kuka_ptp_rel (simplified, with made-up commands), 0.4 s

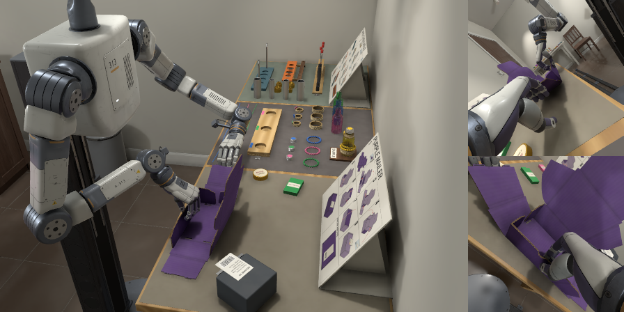R joints -14 14 -53 120 -27 -77 48, 279 -11 870, -6 0 -100, 99 11 -6, 0, tips 14 38 123, 17 51 124, 5 49 122, -12 46 120, -28 51 109. L joints 0 49 -25 80 120 -76 -117, 346 253 868, 2 -52 -86, 14 85 -51, 49, tips 15 -15 124, 21 -79 125, 4 -79 125, -12 -80 122, -27 -82 110. Torso joints 861. Base. Camera 674 -1061 1765, -19 83 -53, 98 20 -3

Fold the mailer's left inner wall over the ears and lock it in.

L: PTP_REL {A1 -2.03, A2 0.42, A3 1.09, A4 8.09, A5 0.80, A6 3.30, A7 4.89}
L: GRIP(50.1)
